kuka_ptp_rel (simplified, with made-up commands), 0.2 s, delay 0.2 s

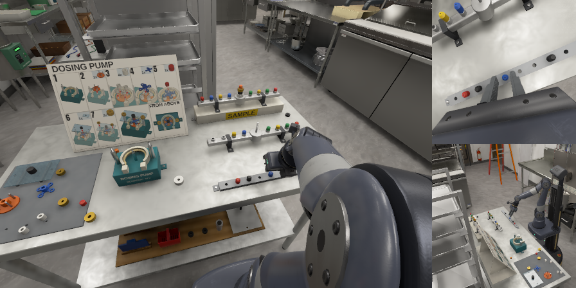R joints 33 -3 119 19 40 143, 366 -143 58, 46 -5 -88, -13 -99 -1, 28. Torso joints 372. Base. Camera 20 134 543, 71 -17 -69, -23 -97 0

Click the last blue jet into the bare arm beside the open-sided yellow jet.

PTP_REL {A1 -0.47, A2 2.09, A3 1.07, A4 1.14, A5 -3.11, A6 -1.14}
